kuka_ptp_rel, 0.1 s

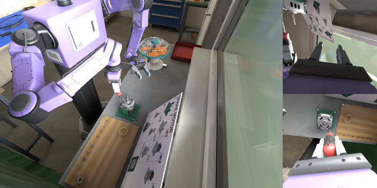R joints 69 46 111 125 -51 -130 -84, 391 -128 230, 0 0 -100, 44 -90 0, 33. L joints 112 -6 8 128 -70 122 -54, 445 68 174, 80 -60 -6, 60 80 -1, 46. Torso joints 828. Base. Camera 721 -513 755, -29 58 -76, 89 46 1

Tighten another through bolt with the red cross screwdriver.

R: PTP_REL {A1 -2.04, A2 -0.71, A3 2.09, A4 -0.09, A5 0.75, A6 -2.55, A7 -10.42}
R: GRIP(0.4)
